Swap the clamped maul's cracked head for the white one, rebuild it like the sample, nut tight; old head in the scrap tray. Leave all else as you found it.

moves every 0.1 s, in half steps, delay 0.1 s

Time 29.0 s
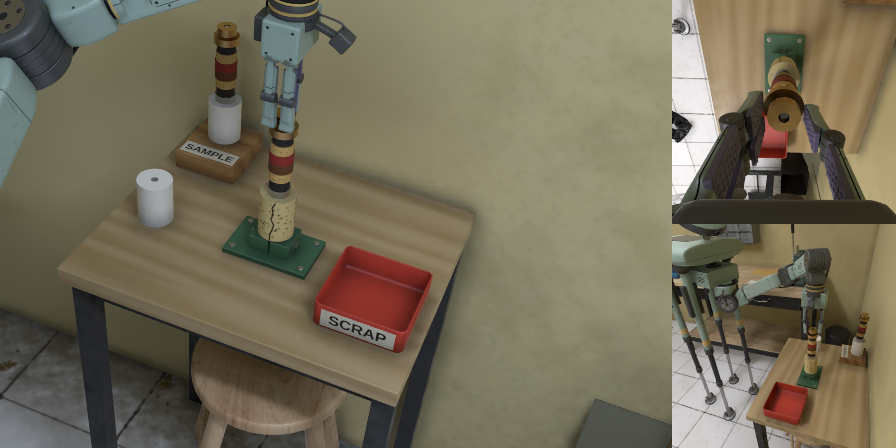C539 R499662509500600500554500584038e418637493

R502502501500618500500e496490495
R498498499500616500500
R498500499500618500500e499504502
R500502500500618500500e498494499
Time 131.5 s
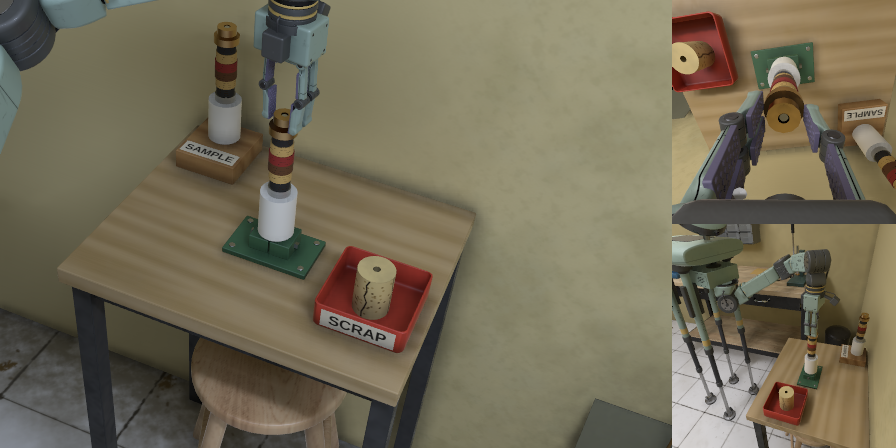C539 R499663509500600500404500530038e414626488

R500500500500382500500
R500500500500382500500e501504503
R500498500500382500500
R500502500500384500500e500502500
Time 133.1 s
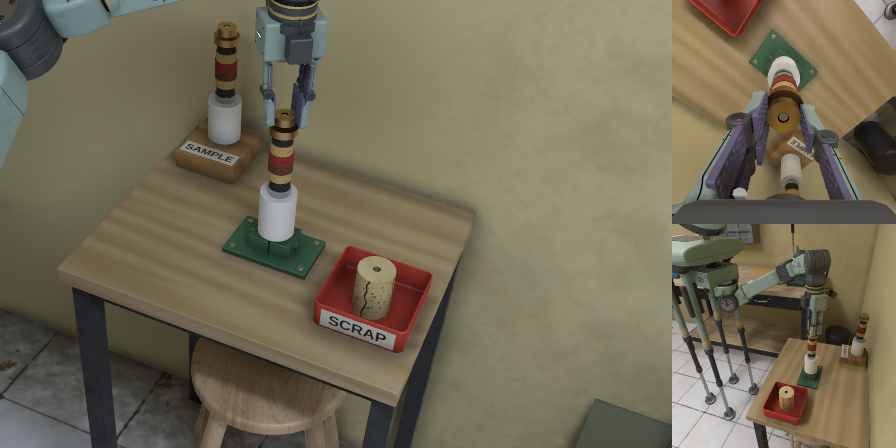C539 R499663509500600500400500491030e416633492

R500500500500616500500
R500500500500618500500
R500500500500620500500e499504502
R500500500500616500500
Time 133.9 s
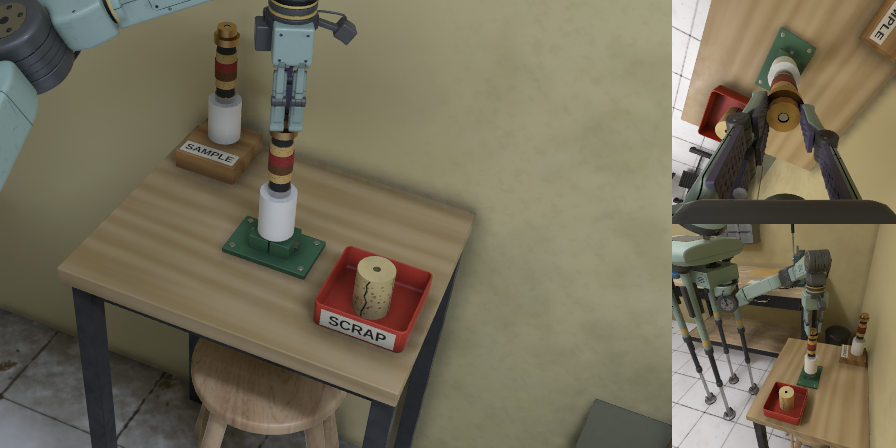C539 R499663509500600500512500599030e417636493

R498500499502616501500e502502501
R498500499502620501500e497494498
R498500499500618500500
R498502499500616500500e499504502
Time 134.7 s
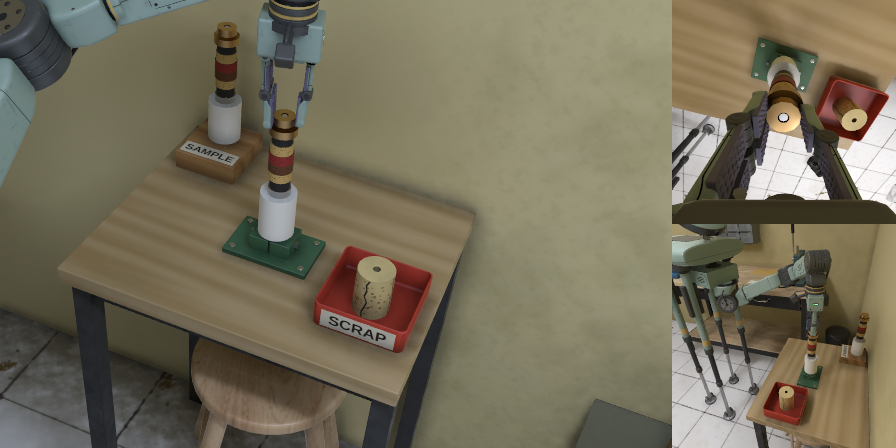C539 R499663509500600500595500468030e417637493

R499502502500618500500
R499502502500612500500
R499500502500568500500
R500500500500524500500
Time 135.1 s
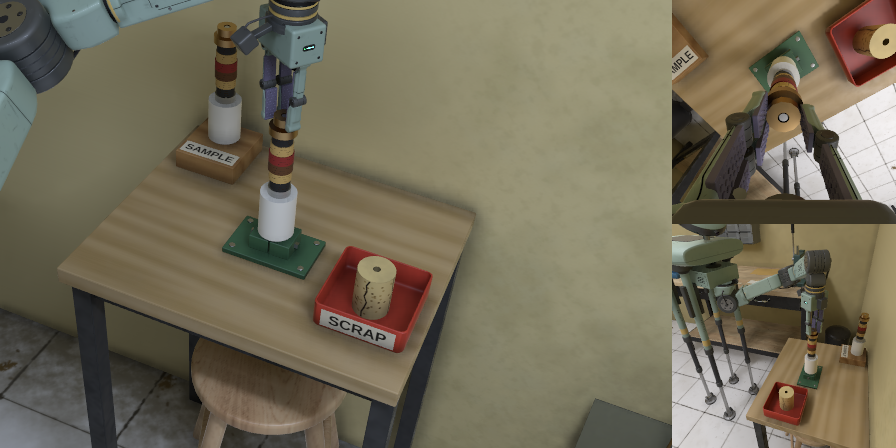C539 R499663509500600500542500409030e418638493

hold
hold
R500500500500500500510
R499500502500492500508
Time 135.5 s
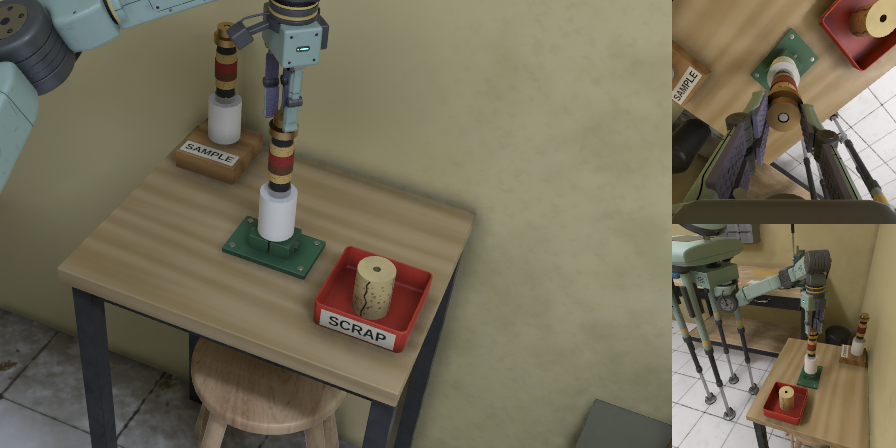C539 R499663509500600500538500407030e418638493

R499500502500452500500
R500500500500412500500
R501500498500392500500
R500500500500390500500e491476492
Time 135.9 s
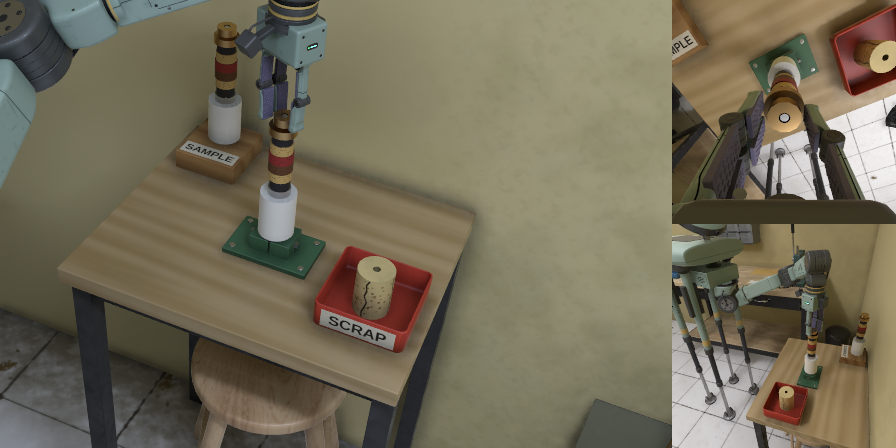C539 R499663509500600500580500441038e417635492

R500500500500386500500
R500500500500386500500
R500500500500388500500
R500500500500388500500
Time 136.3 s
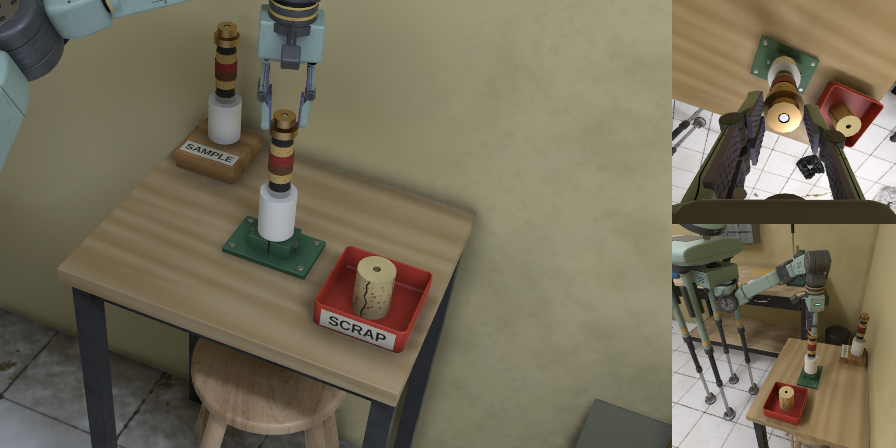C539 R499663509500600500598500521038e415630490

R500500500501388498500
R500500500501388498500
R500498500500390500500e498494496
R499500502500388500500
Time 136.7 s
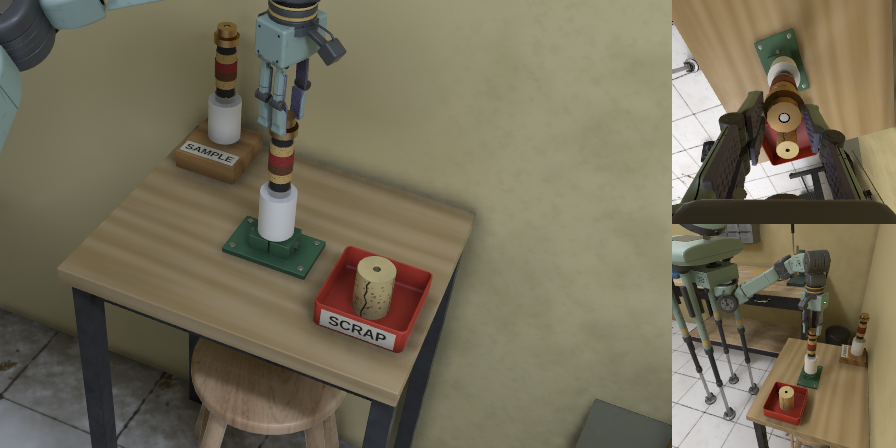C539 R499663509500600500549500587038e414627489

R500500500500388500500e499496497
R500498500500390500500e500502500
R500500500498390499500
R500502500500386500500e499504502
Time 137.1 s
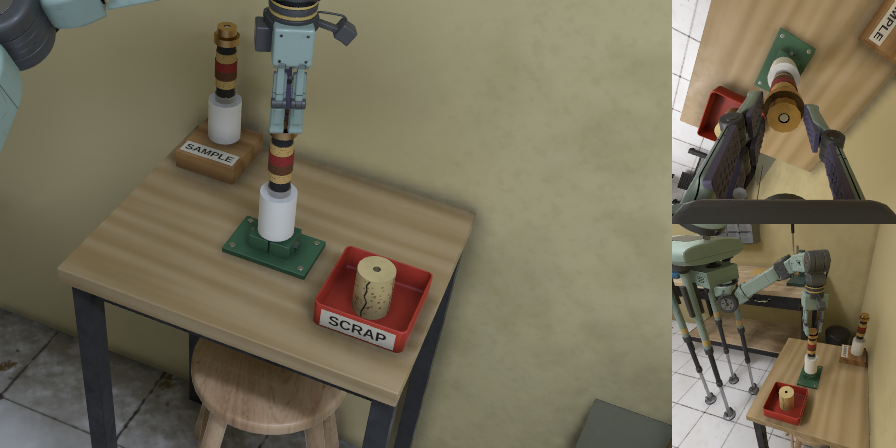C539 R499663509500600500467500594038e414626488

R500500500500390500500
R500502500500388500500e501508503
R500498500500388500500
R500500500500390500500e499496497
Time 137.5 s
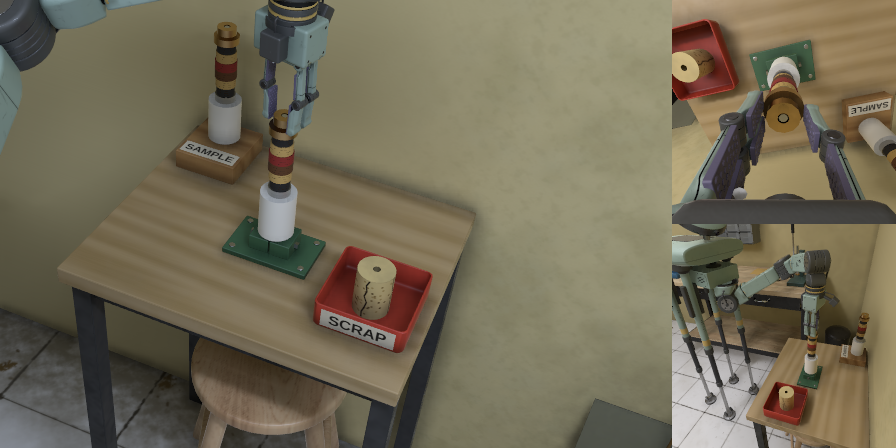C539 R499663509500600500408500540038e414627488

R500498500500386500500e499502502
R500502500500386500500
R500502500500390500500e501504503
R500498500500390500500
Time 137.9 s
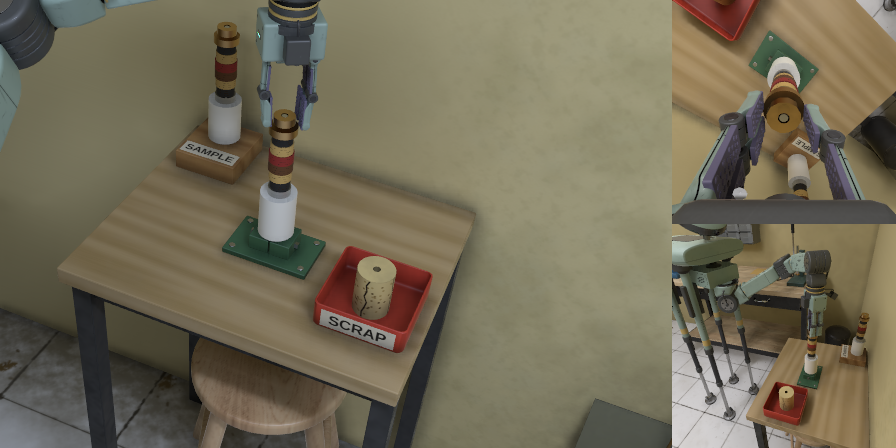C539 R499663509500600500409500458038e414626488

R500500500500386500500e500500500
R500498500500396500462e501504503
R500502500500438500500
R500500500500486500500
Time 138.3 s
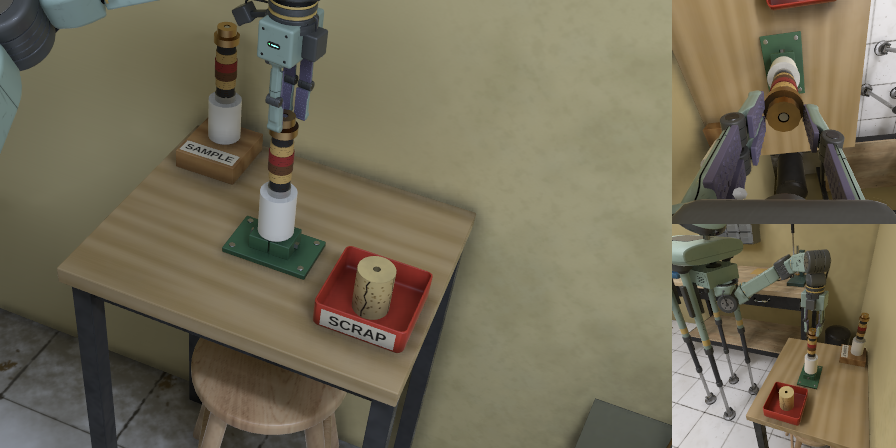C539 R499663509500600500458500409031e414627489

R500500500500542500500
R500500500500588500500
R500500500500608500500
R500500500500614500500
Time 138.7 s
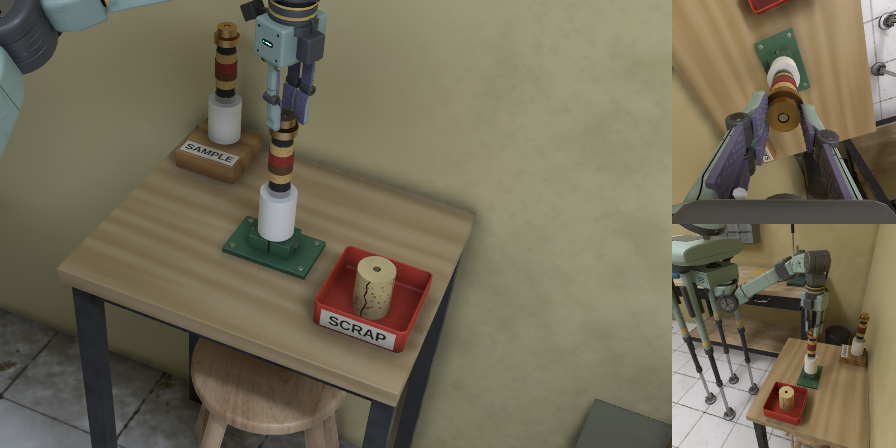C539 R499663509500600500417500444030e415630490

R500500500500610500500
R500500500500612500500
R500500500500610500500
R500500500500614500500e508526510
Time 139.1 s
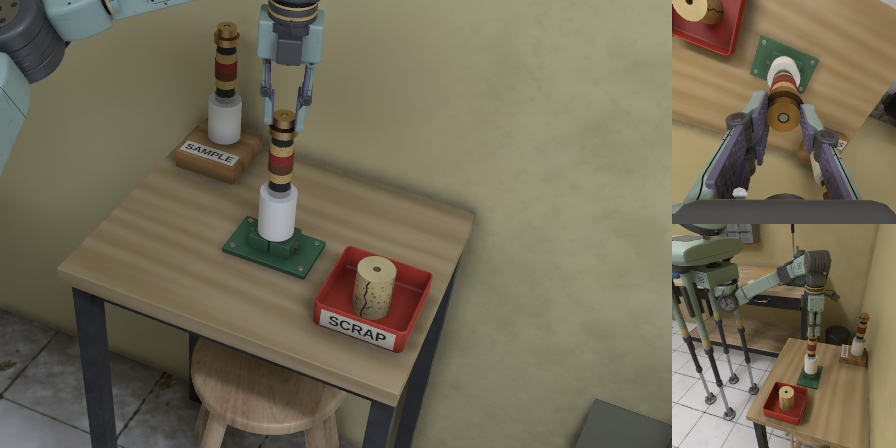C539 R499663509500600500403500523030e416634492

R500500500500612500500
R500500500500612500500
R500500500500612500500e498496499
R500500500500612500500
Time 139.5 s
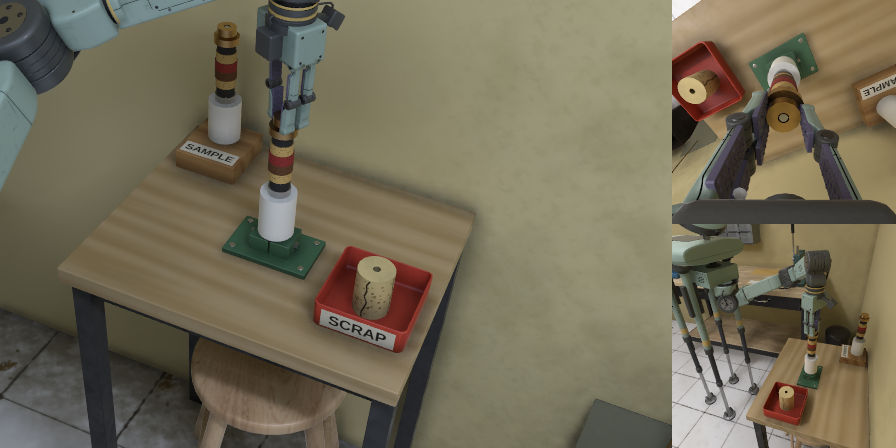C539 R499663509500600500452500588030e417637493

R498500499500612500500
R498500499500612500500e499492497
R498500499500612500500
R498500499502610501500
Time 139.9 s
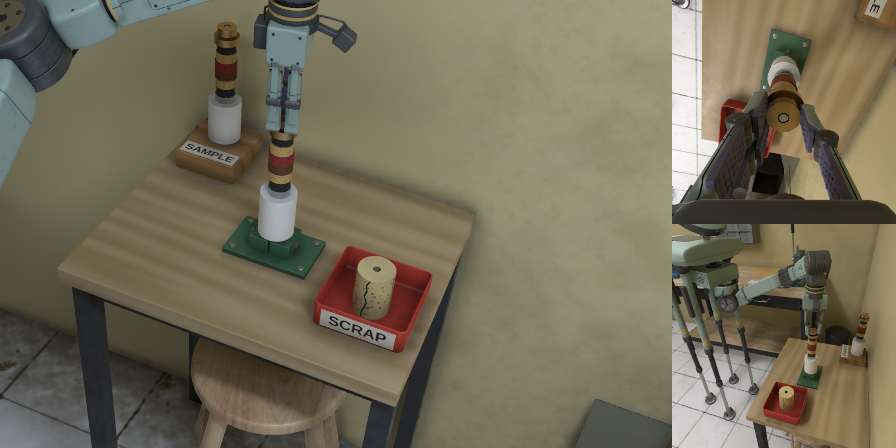C539 R499664509500600500533500594030e417636493

R498500499502612501500e500498500
R498500499500610500500e495490497
R498500499500610500500
R497500501500612500500
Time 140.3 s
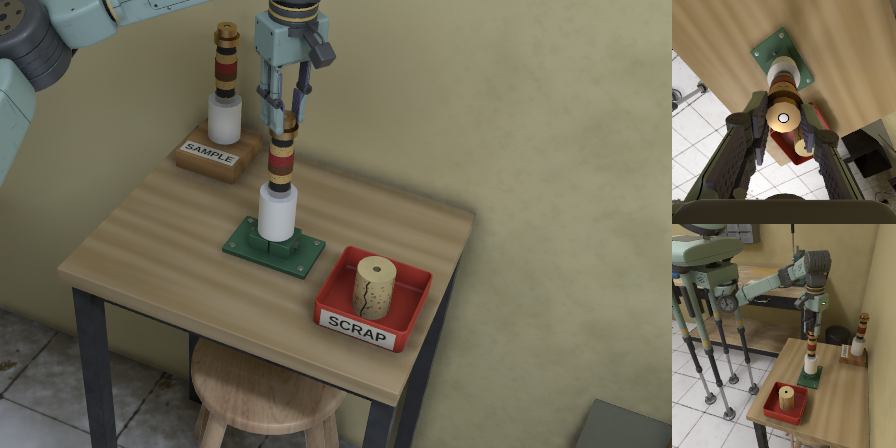C539 R499664509500600500593500538030e417637493

R497500501500612500500e497494498
R499500502500612500500
R499500502500610500500
R499500502500608500500e500498500
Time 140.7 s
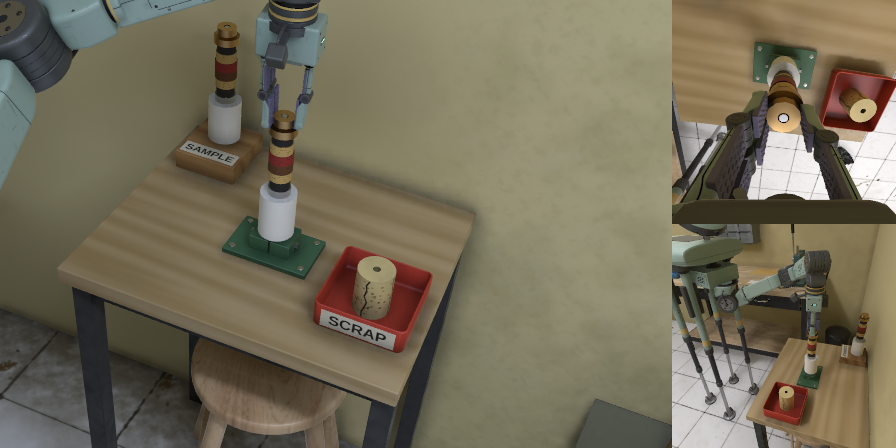C539 R499664509500600500590500456030e417637493

R499500502500588500500e493486496
R499500502500570500500
R499500502500560500500
R499500502500554500500
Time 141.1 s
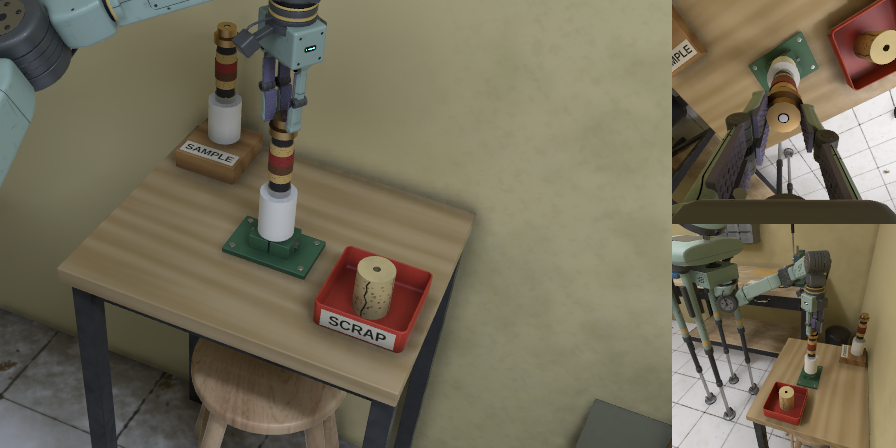C539 R499664509500600500551500414030e417637493

R499500502500534500500
hold
hold
R499500502502500501512
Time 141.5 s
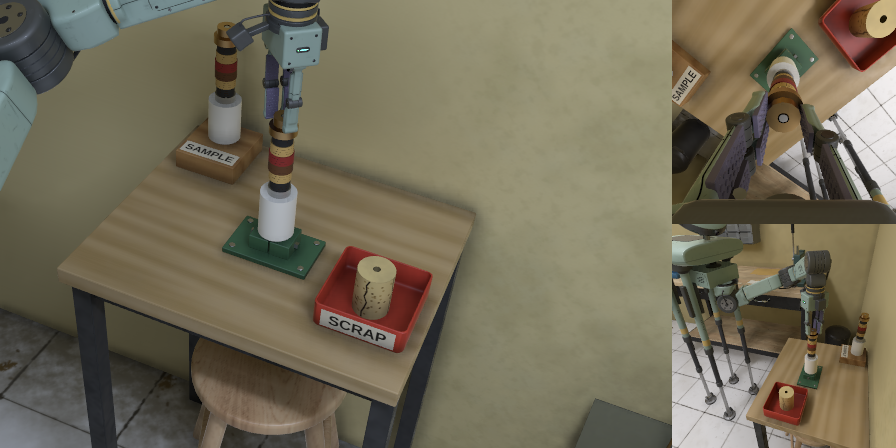C539 R499664509500600500538500408030e417637493

hold
hold
hold
R501498498
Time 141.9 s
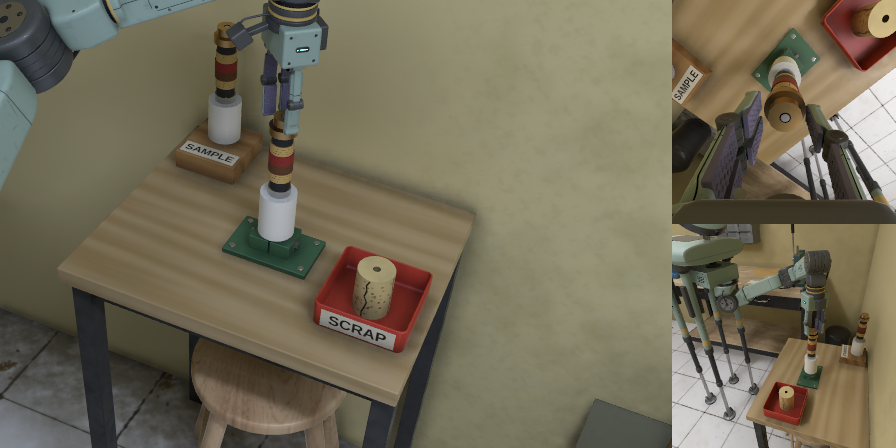C539 R499664509500600500538500408042e417637493

R501488498
R500476500498500499528
R497456498
R492442490500498500500
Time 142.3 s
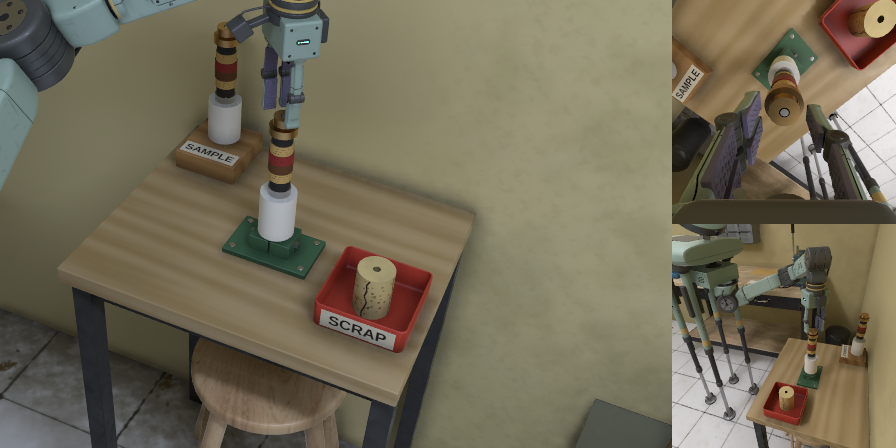C539 R499658509500600499538499408049e418634492

R473440472502490501500
R456444454500484500500e456460487
R447458449500482500500e444464489
R451470451500482500500e449474492
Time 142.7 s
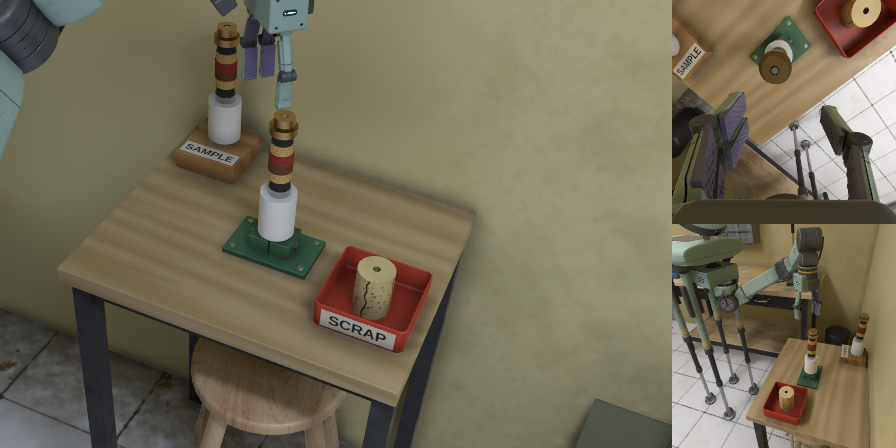C539 R491646500500600500547500412070e411626489

R465482465500486500500e464486494
R477490476499492502500e479492496
Re492496497
R497500498
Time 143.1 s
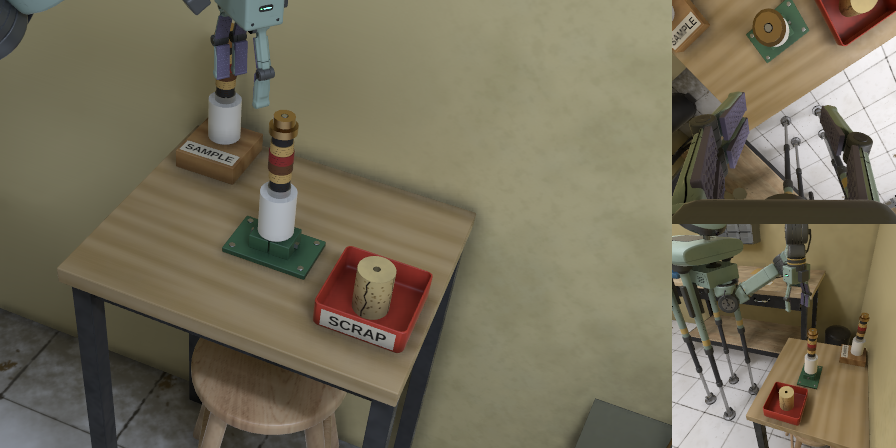C539 R485643494500600501553501415070e405624488

hold
hold
hold
hold
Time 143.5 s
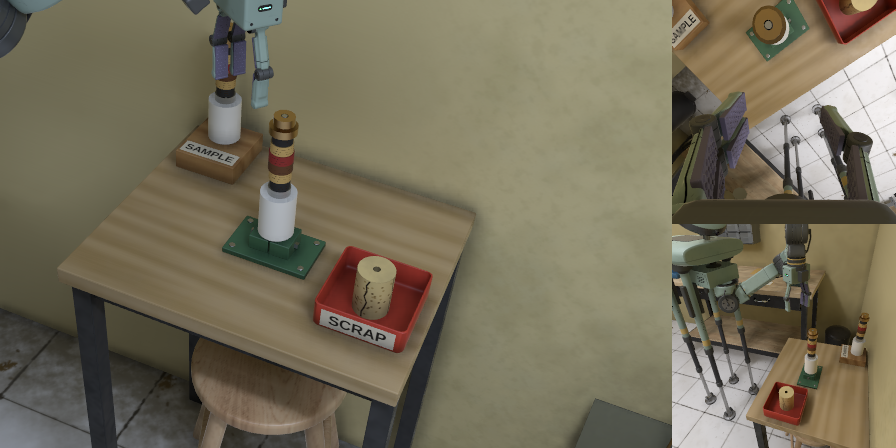C539 R485644494500600500553500415070e405624488

hold
hold
hold
hold
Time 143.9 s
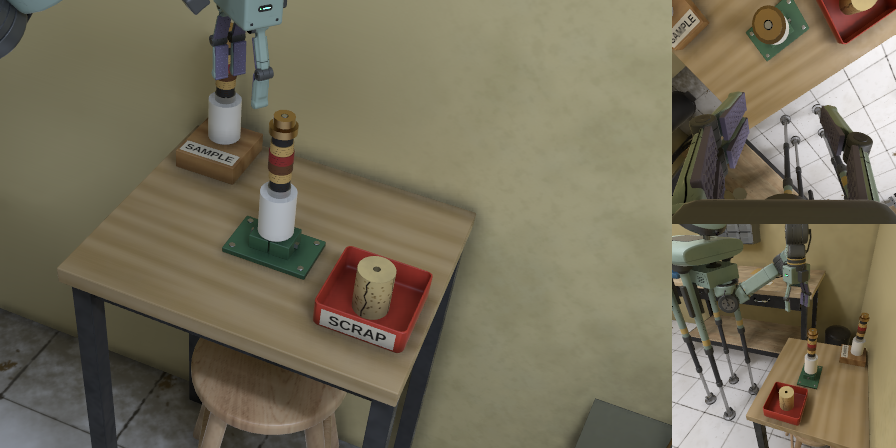C539 R485644494500600500553500415070e405624488

done
